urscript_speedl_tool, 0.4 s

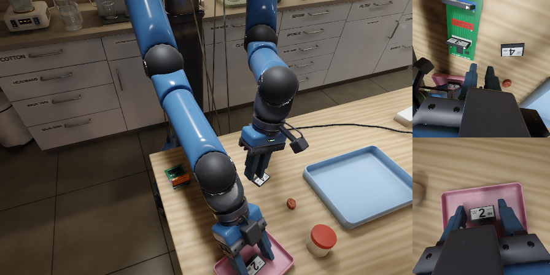R 102 562 200, 39 81 -44, -76 0 -66, 60. L 116 502 393, -12 97 -23, 90 20 39, 18. Camera 1445, 0 70 72, 100 0 0

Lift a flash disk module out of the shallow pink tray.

speedl(in_tool([-0.002, -0.002, 0.001, 0.00, 0.00, 0.00]), a=5) # right
rq_move(156) # right
speedl(in_tool([0.000, 0.000, 0.000, 0.00, 0.00, 0.00]), a=5) # left
rq_move(206) # left
